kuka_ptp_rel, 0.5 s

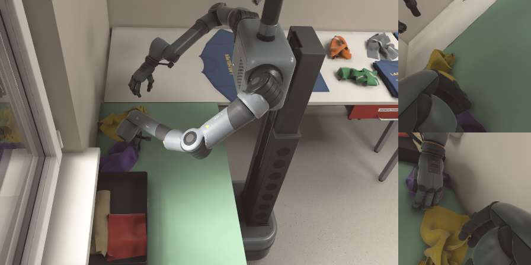R joints 12 70 -39 123 48 -44 18, 499 -215 935, 0 1 -100, 82 58 1, 40, tips 17 18 123, 26 75 125, 6 75 125, -15 75 121. L joints 47 26 -66 71 90 -52 -62, 531 -10 798, 0 -1 -100, 13 99 -1, 36, tips 17 -21 123, 26 -73 125, 6 -73 125, -15 -73 121. Torso joints 756. Base. Camera 455 1203 2133, -12 -69 -72, -99 9 8

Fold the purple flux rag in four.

R: PTP_REL {A1 0.20, A2 -0.12, A3 -0.09, A4 -0.20, A5 0.16, A6 -0.07, A7 -0.12}
L: PTP_REL {A1 -0.10, A2 -0.69, A3 0.07, A4 -1.36, A5 0.27, A6 0.04, A7 -0.96}
L: GRIP(36.7)
L: SET_thumb({thumb_x 0.2, thumb_y 1.1, thumb_z 0.9})
